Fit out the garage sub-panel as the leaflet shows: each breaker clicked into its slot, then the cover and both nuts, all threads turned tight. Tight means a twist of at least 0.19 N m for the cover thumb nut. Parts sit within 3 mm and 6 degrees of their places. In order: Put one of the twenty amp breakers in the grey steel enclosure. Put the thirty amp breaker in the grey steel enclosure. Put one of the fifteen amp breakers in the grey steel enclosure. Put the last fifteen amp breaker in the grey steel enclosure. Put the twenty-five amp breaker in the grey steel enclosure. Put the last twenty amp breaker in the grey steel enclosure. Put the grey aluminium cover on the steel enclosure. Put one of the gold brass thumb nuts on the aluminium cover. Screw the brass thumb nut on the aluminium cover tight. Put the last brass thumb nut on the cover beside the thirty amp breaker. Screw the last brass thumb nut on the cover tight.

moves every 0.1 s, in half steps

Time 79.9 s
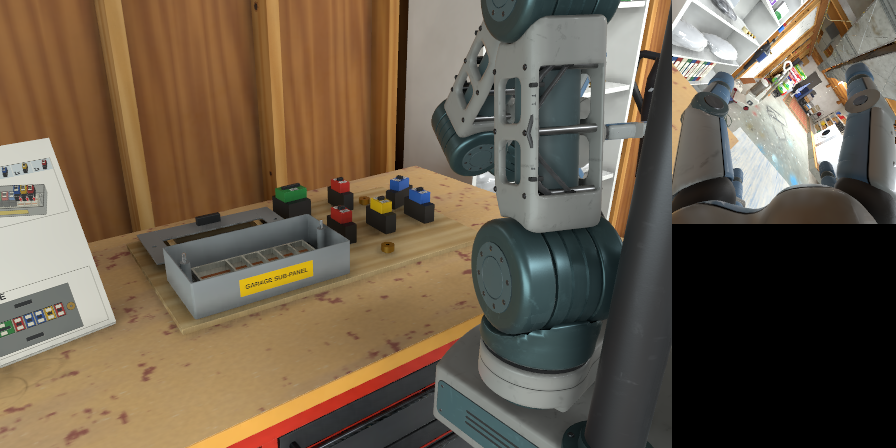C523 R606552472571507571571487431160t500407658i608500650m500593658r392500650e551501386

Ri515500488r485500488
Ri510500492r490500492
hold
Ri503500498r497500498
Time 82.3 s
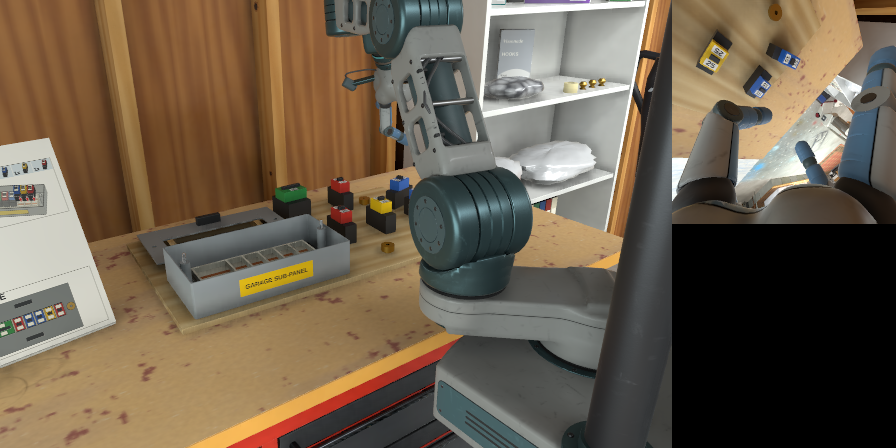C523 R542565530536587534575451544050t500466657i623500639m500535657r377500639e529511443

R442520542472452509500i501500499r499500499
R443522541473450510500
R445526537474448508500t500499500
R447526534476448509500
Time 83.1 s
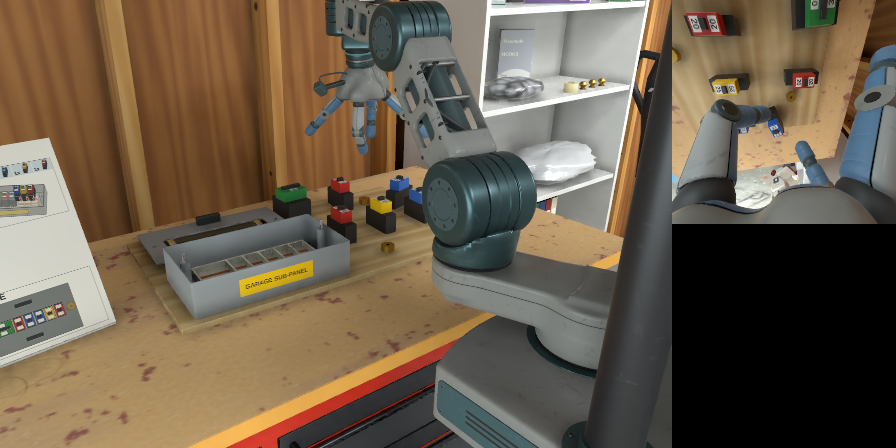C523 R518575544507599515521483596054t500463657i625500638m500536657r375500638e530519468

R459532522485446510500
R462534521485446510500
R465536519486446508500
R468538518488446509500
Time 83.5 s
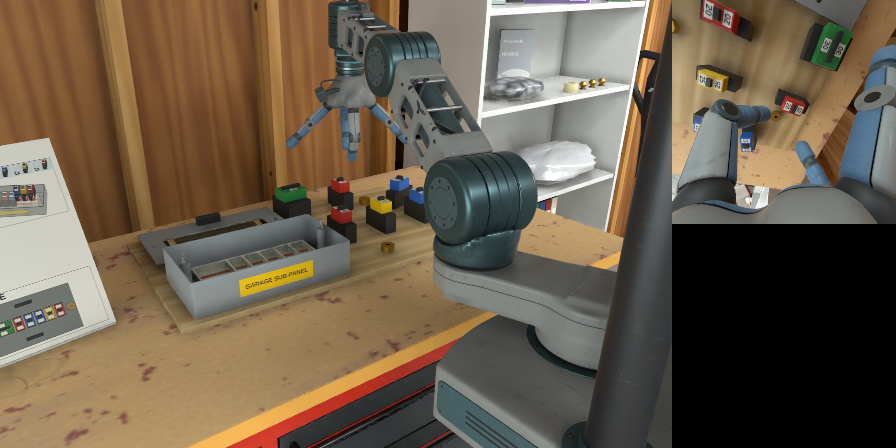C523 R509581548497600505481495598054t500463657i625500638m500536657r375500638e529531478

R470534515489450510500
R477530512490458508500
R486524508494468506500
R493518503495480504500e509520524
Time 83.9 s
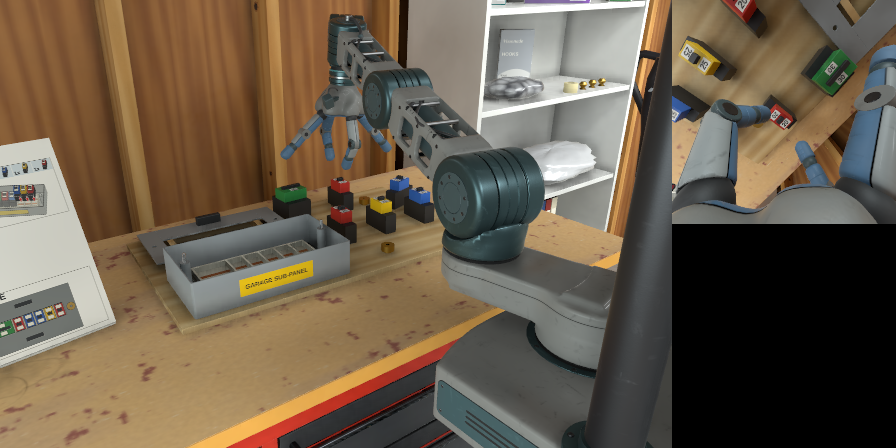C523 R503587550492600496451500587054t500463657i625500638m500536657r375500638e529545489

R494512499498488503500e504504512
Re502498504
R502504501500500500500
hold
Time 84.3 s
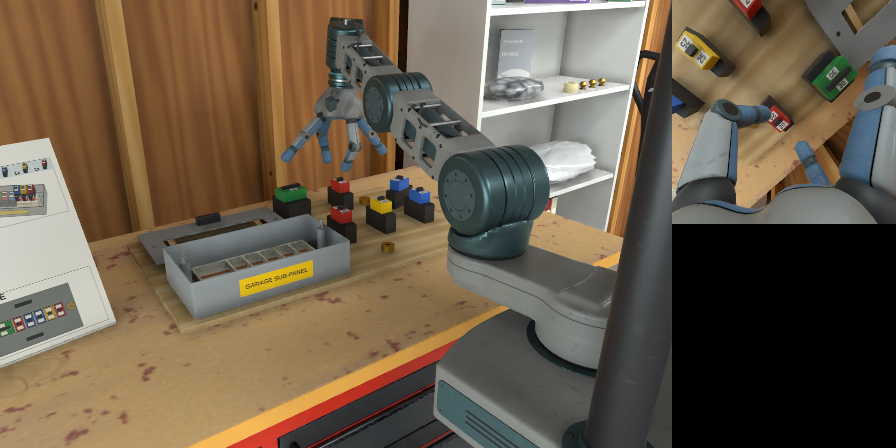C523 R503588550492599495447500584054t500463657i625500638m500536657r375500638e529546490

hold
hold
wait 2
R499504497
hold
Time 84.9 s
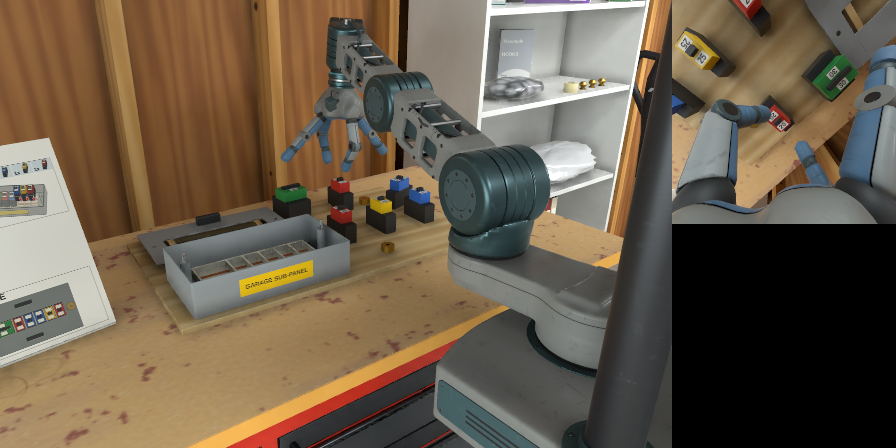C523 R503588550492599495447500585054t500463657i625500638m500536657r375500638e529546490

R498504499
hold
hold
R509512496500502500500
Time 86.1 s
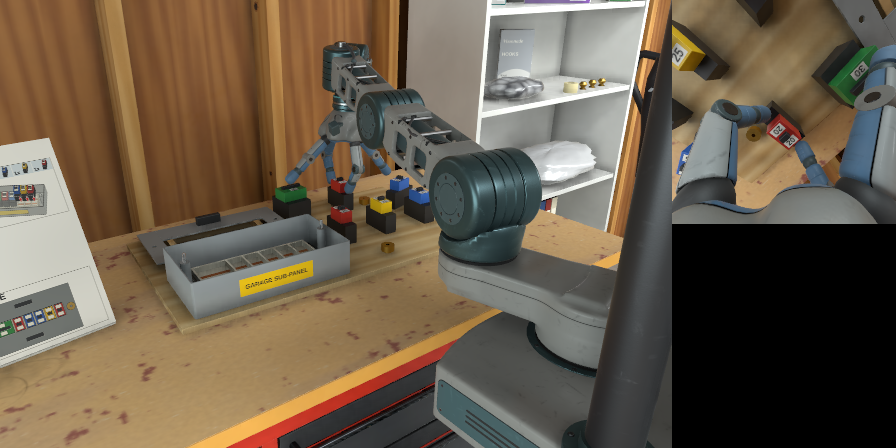C523 R505600550491599495449500586054t500463657i625500638m500536657r375500638e526553488

R500502500
Rt500505500m500495500
hold
Rt500505500
Rt500505500m500495500
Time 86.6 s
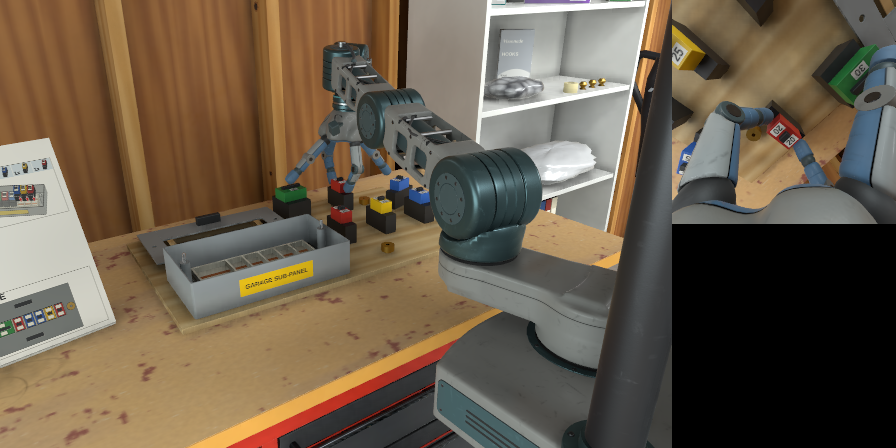C523 R505600550491599495449500586045t500468657i625500638m500532657r375500638e526553488

Rt500505500m500495500
Rt500505500
Rt500502500m500495500
Rt500503498i499500501m500495498r501500501
Rt500509496i495500505m500487494r505500505
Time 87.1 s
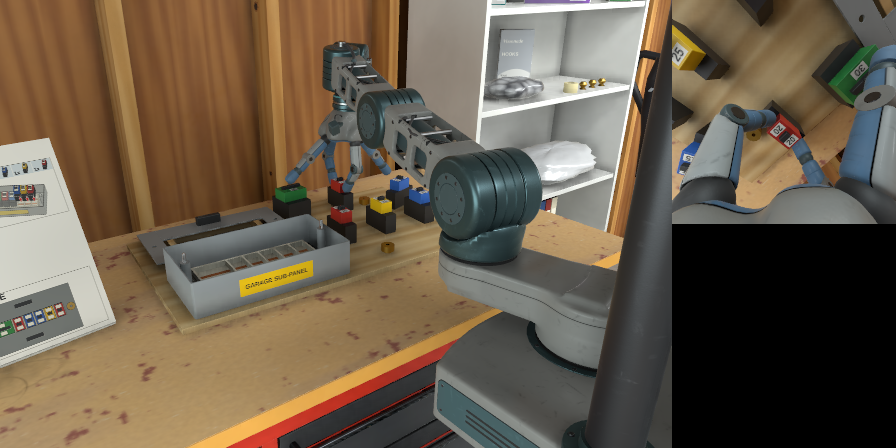C523 R505600550491599495449500586037t500472658i624500638m500528658r376500638e526553488

Rt500514494i493500506m500479490r507500506
R501500498t500515493i493500506m500478489r507500506
R500490500i493500505r507500505
R500474500t500514494i493500505r507500505
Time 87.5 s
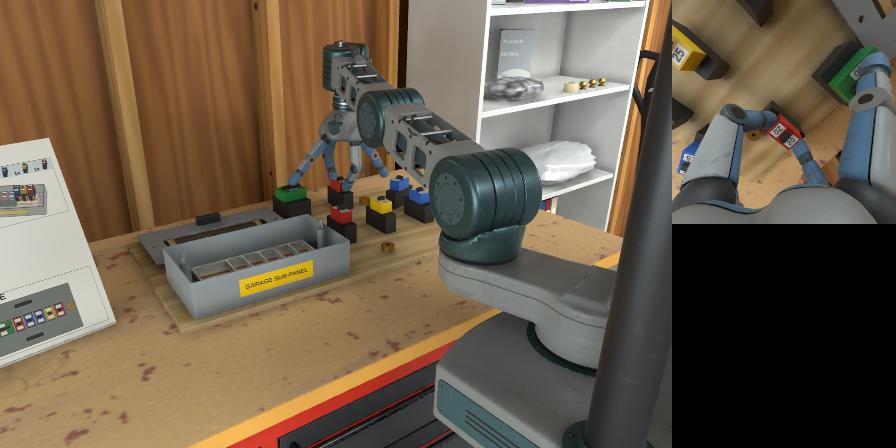C523 R505599550491599495449500586034t500474656i617500644m500527657r383500644e526552488

R501450498508500495500i493500505m500478489r507500505
R501428498513502489500i493500505r507500505
R498420496512502491500i493500505r507500505
R500426500509500493500i493500504r507500504
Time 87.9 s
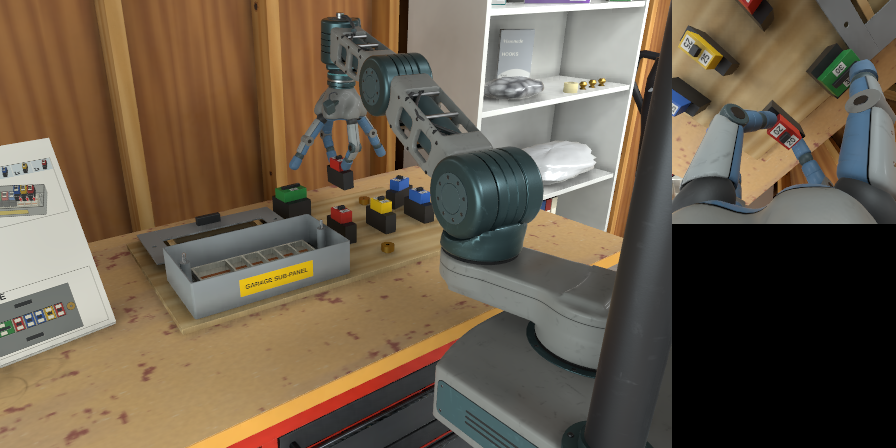C523 R504585550497600502449497586034t500474656i608500650m500527657r392500650e528536484

R502442501i494500504r506500504e569432502
R505456496e547474512
R503472502i496500502r504500502e515510514
R495490504i499500500r501500500
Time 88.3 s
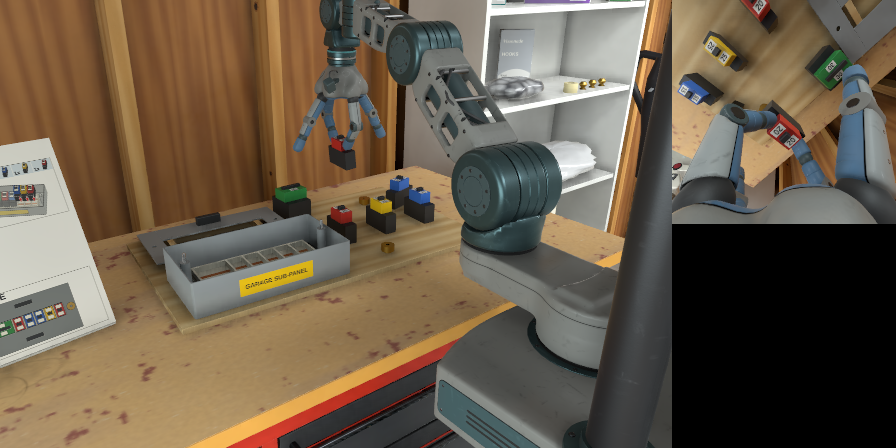C523 R505576550498600504449496586034t500474656i603500654m500527657r397500654e538526485

hold
Ri499500500r501500500
Ri497500501r503500501
Ri496500502r504500502
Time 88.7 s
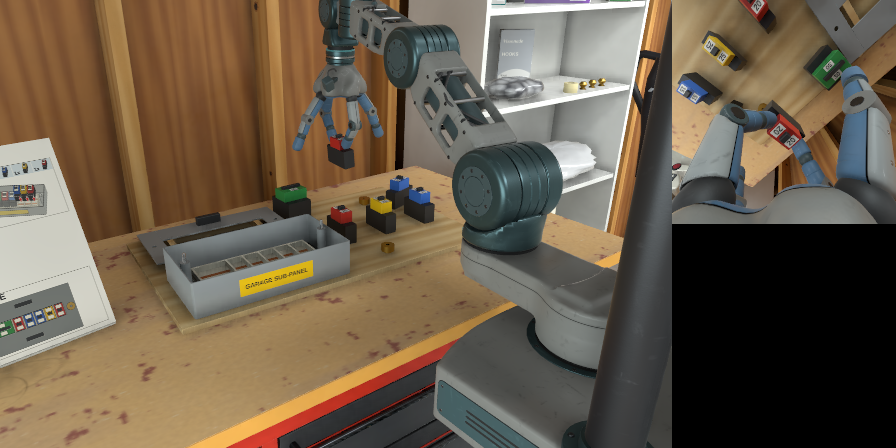C523 R505576550498600503449496586034t500474656i601500654m500527657r399500654e538527485

Rt500512495i508500496r492500496
Ri509500495r491500495
Ri509500495r491500495
Ri508500495r492500495
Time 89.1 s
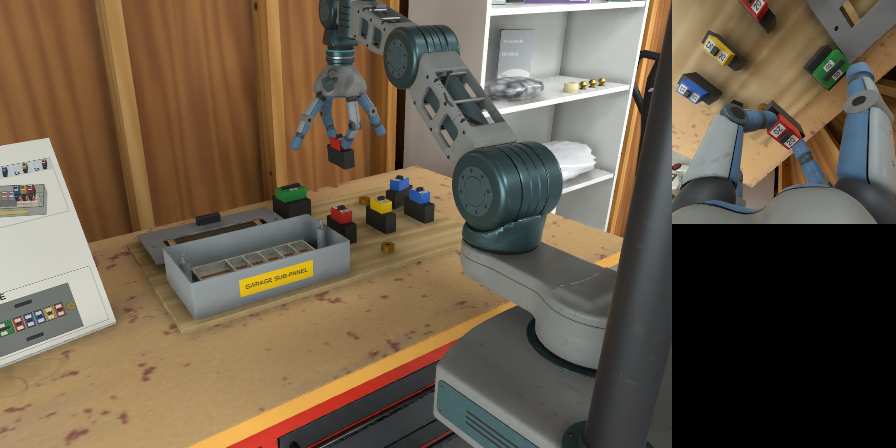C523 R505576550498600503449496586034t500474657i607500651m500527657r393500651e538527485

Ri508500495r492500495
hold
hold
Ri503500497r497500497
hold
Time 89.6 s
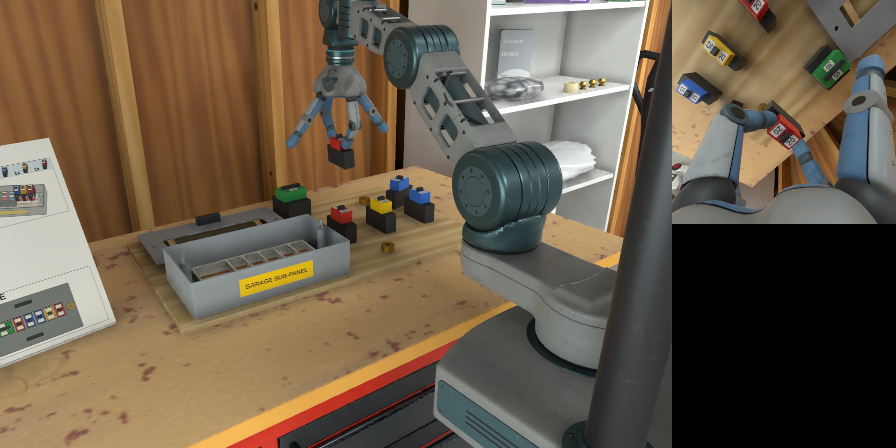C523 R505576550498600503449496586034t500474657i616500645m500527657r384500645e538527485

hold
R495502485
R487502471
R477500456499500502500e493476473
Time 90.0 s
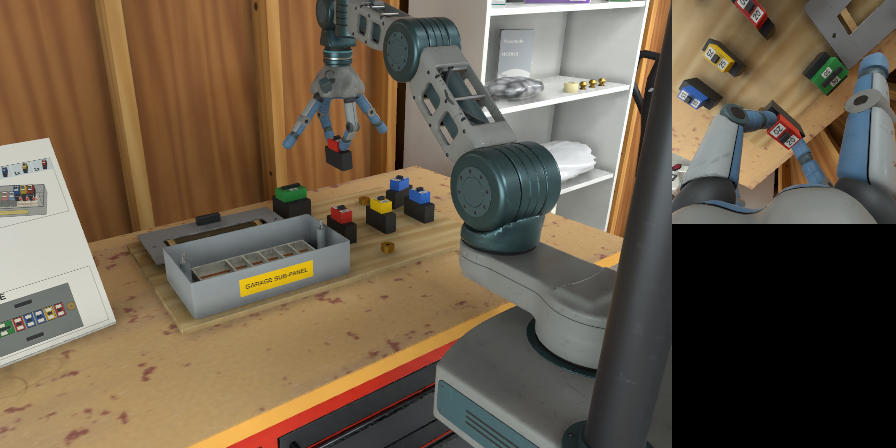C523 R503576548498600503449496586034t500474657i617500644m500527657r383500644e537524482

R474502447e488488477
R474506438499500502500
R468506420
R458506403497500501500
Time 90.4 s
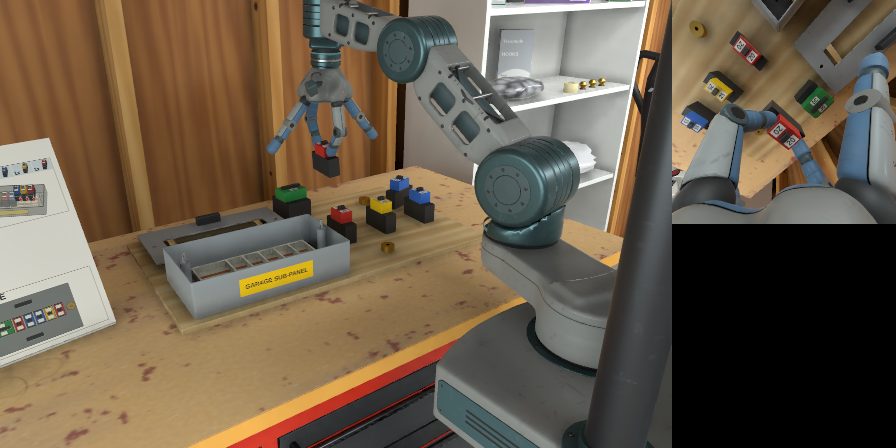C523 R496575532496600503449496586034t500474657i617500644m500527657r383500644e535524478

R452506397
R451504396495498501500
R451504396
R451504396496500502500
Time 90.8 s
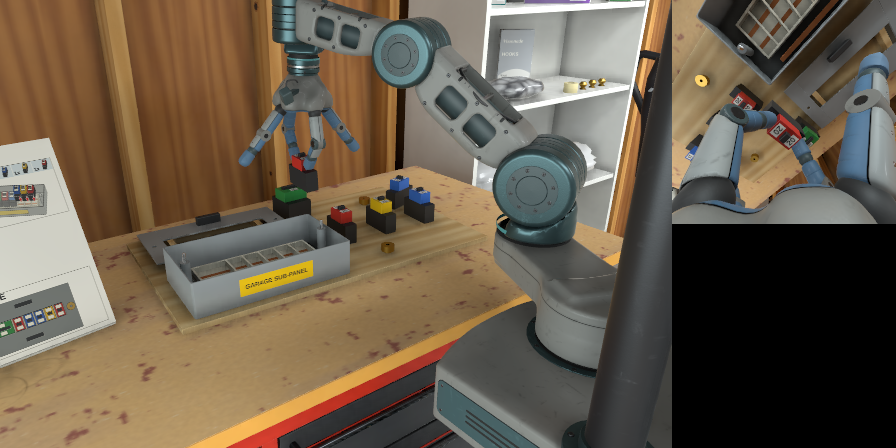C523 R485575511495600500449497586034t500474657i617500644m500527657r383500644e532524468

R451504396496500502500e496500453
R451504396495500501500e502498454
R454504398e497498454
R451502399496498502500e490498454
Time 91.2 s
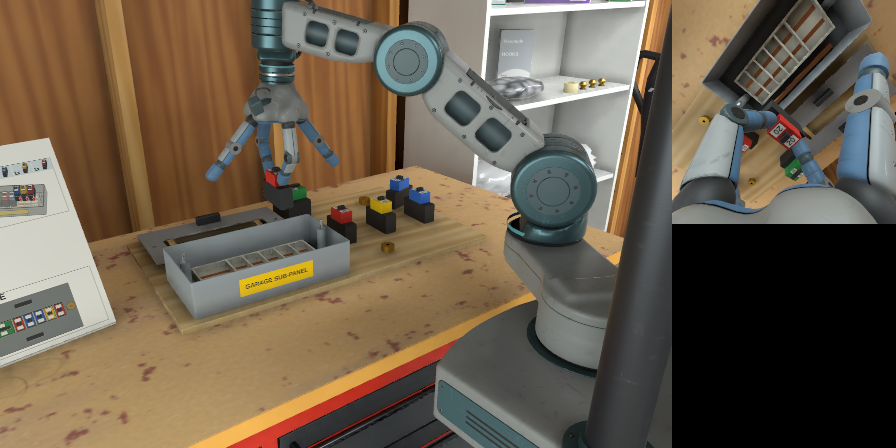C523 R475576489494600498449498586034t500474657i617500644m500527657r383500644e531525458

R450502397496498502500e487502455
R452502401496500502500e486502457
R457504412496500502500
R464508425
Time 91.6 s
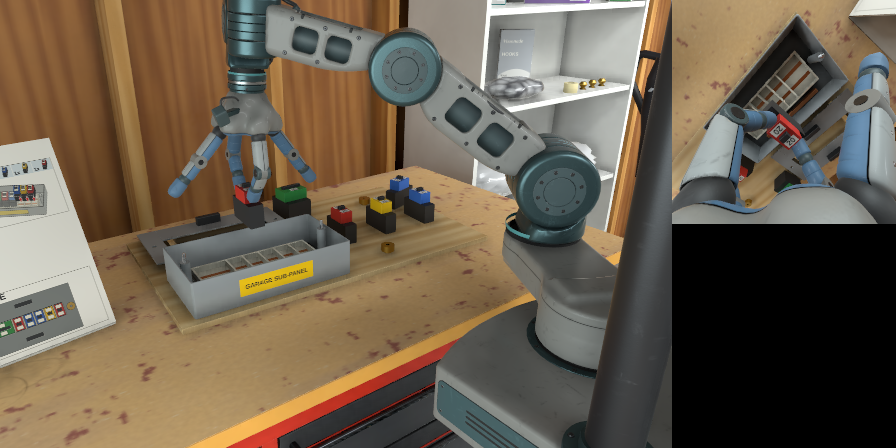C523 R465576469493600496449500586034t500474657i617500644m500527657r383500644e527526449

R474522450
R488536474499500502500
R498552492e504548500
R500560500e510554506
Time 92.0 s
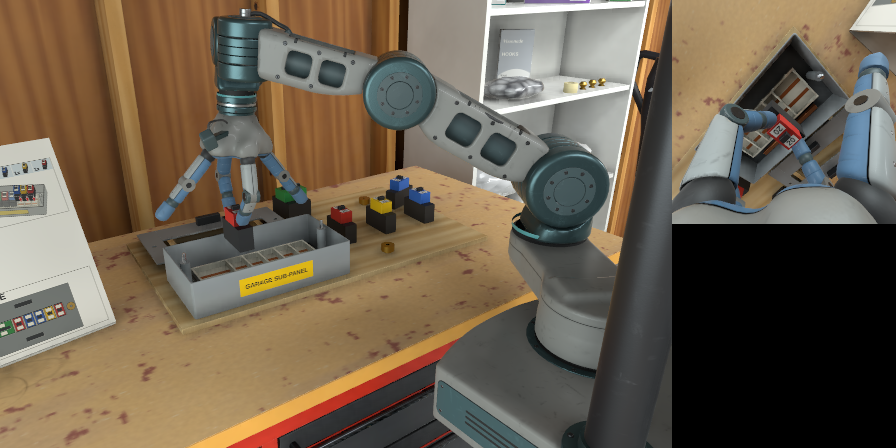C523 R462583463492600496449500586034t500474657i617500644m500527657r383500644e525533446

R502550501
R500534500
R501516498
R502506501499500502500
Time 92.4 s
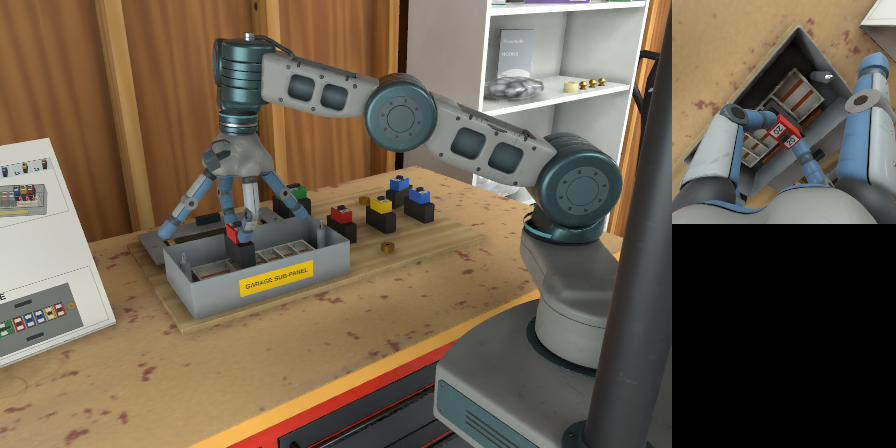C523 R462590463492600496449500586034t500474657i617500644m500527657r383500644e525541446

hold
hold
hold
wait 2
R502502497
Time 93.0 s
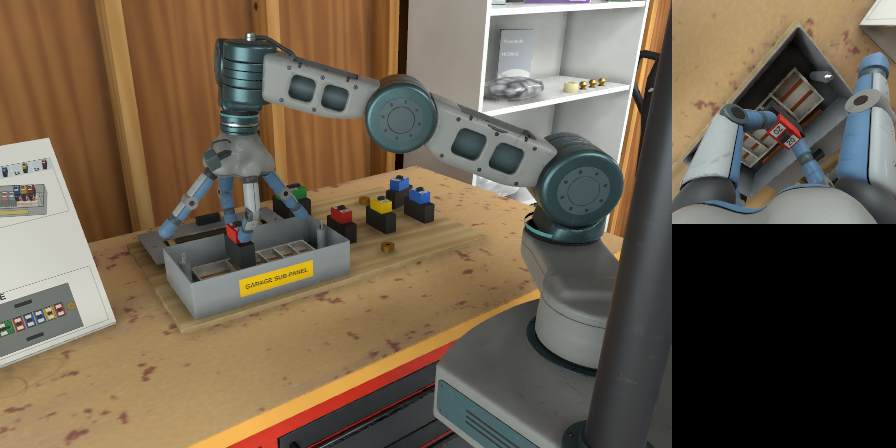C523 R462590463492600495449500586034t500474657i617500644m500527657r383500644e525542446

R504506493
R504512493
R502520497
R500528500
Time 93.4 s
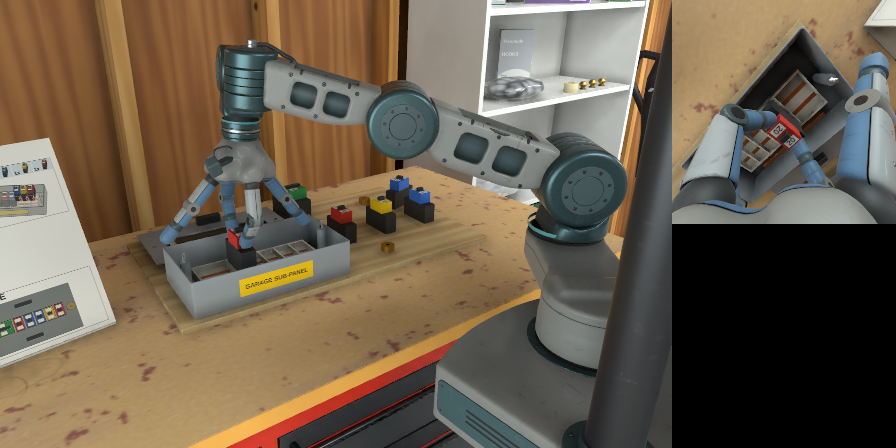C523 R463593462491600495449500586034t500474657i617500644m500527657r383500644e526544446

R500530500
R502526501
R502518501
R500518500e509506501
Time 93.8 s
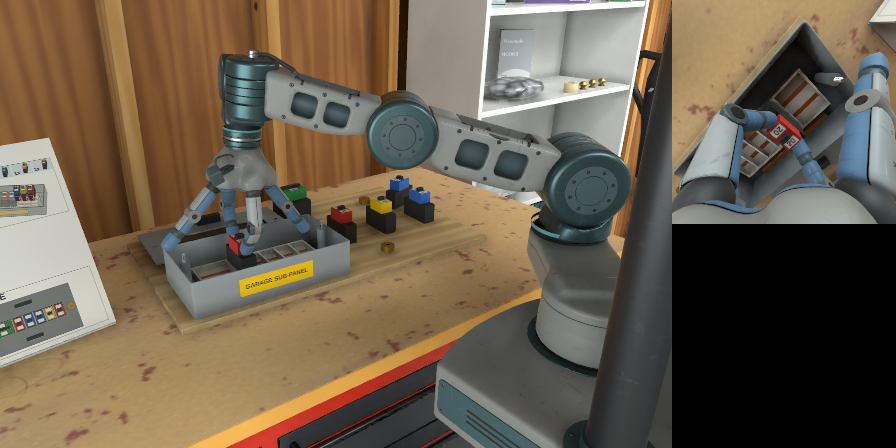C523 R463596463491599495449499586034t500474656i617500644m500527656r383500644e526547446

Re509506501
R501514498
R500510500
R500500500
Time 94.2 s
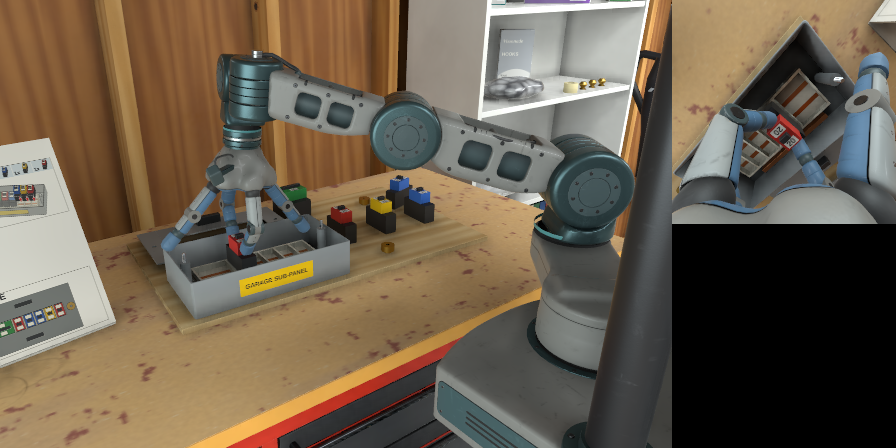C523 R463595463491600495449499586034t500474656i617500644m500527656r383500644e527548446

R501492498
R501492498
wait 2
R501496498t500506497i502500499m500488495r498500499
R501498498t500500499i499500500m500501500r501500500
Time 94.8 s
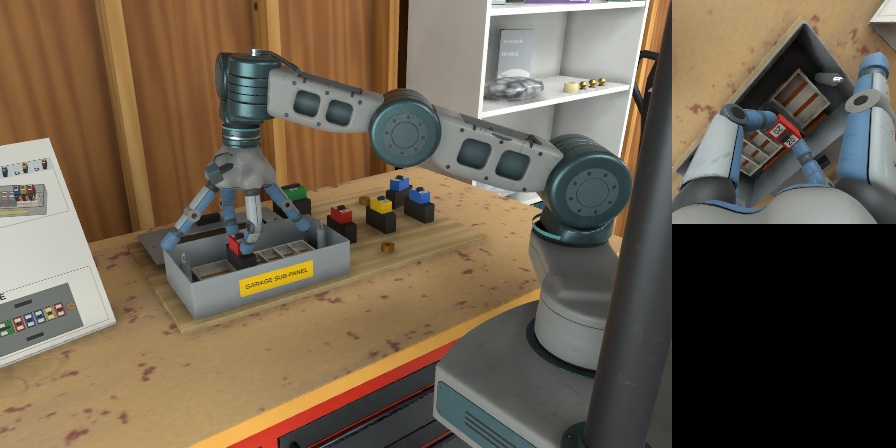C523 R463595463492600495449500586034t500474657i617500644m500527657r383500644e527547446

R501500498t500498500i499500500m500502500r501500500
Rt500496500i499500500m500504500r501500500
R500496500t500492501i501500499m500506500r499500499
R500488500i505500496m500507500r495500496
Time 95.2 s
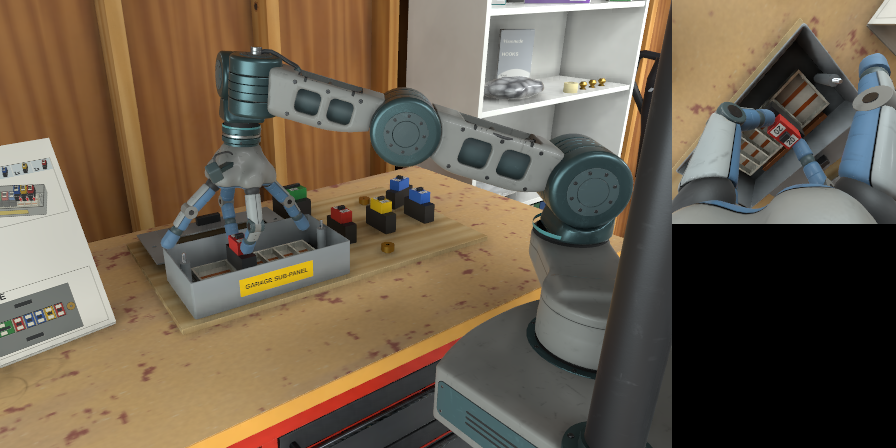C523 R463594462491600495449500586044t500469657i617500644m500532657r383500644e527546446

R501472503502500497500t500495501i506500496m500505500r494500496
R503460507505500496500m500502500
R504460524508500495500i503500497r497500497
R510470546508498495500t500499500
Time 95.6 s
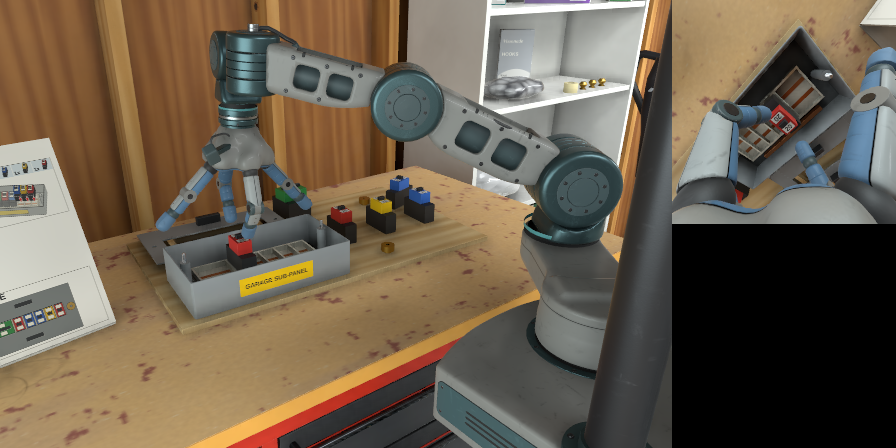C523 R463586465494600498449498586053t500464658i623500639m500536657r377500639e527536446

R514484574506498494500
R519498593505498496500i501500499r499500499
R520504603504498498500
R522506607503498499500
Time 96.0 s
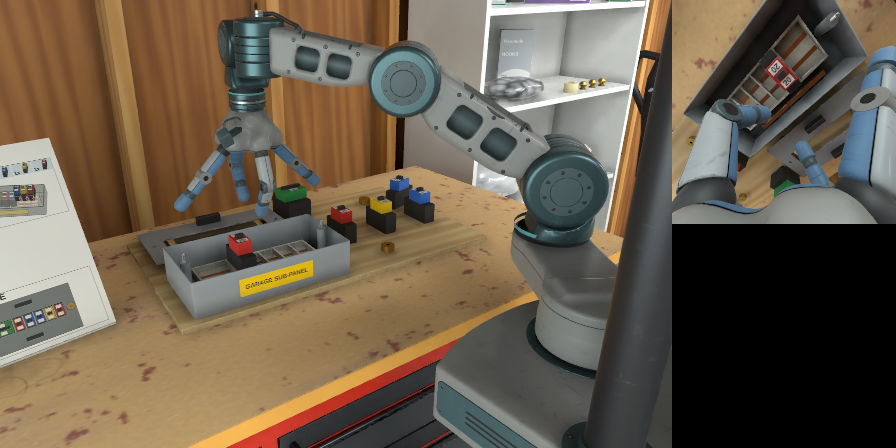C523 R467584483497600502447497585054t500463658i624500638m500536657r376500638e528531454

R522506607502496501500
R522506607
R522506607502498501500
R521508606502498501500
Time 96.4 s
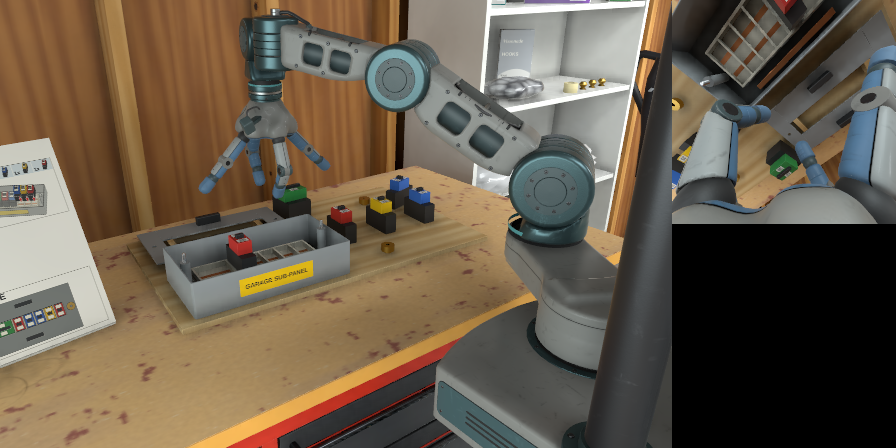C523 R471585503497600502446497584054t500463658i624500638m500536657r376500638e528532466

R521506606503496499500
R522506604
R517506589502498501500
R514506574
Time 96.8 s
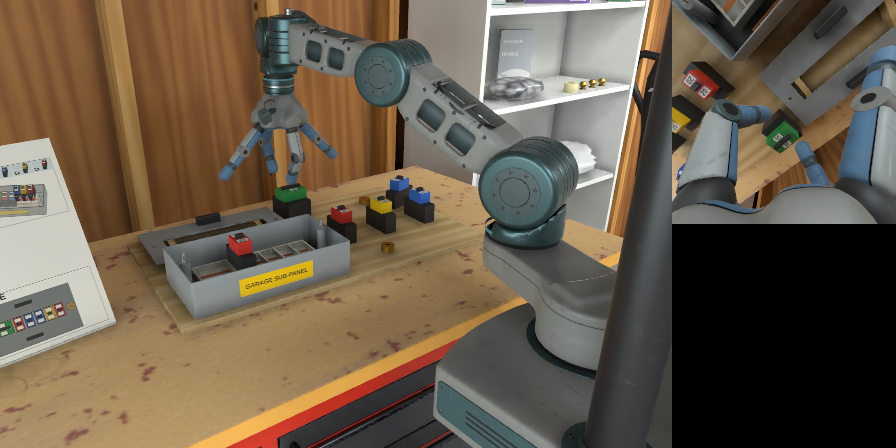C523 R475586527498600502443497582054t500463658i624500638m500536657r376500638e525532476

R511504563502498501500
R509504547e480500509
R508504533e484510507
R509502520e493510503
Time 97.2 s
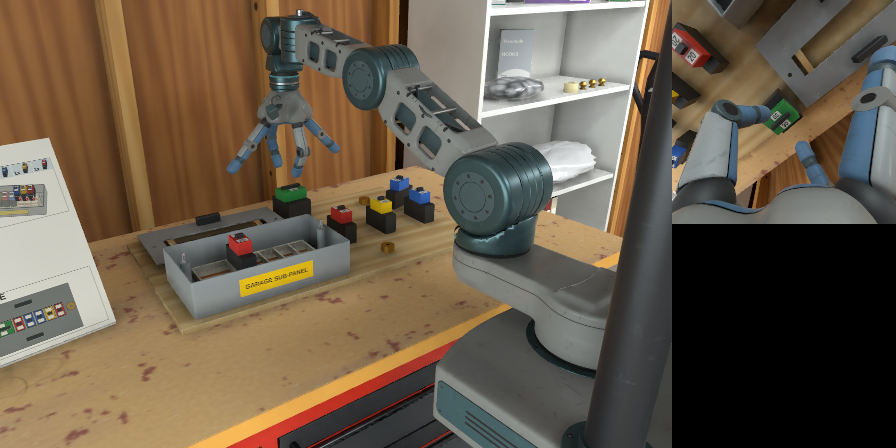C523 R477586538498600502442497581054t500463658i624500638m500536657r376500638e521535479

Re500502500
hold
R501504498
hold
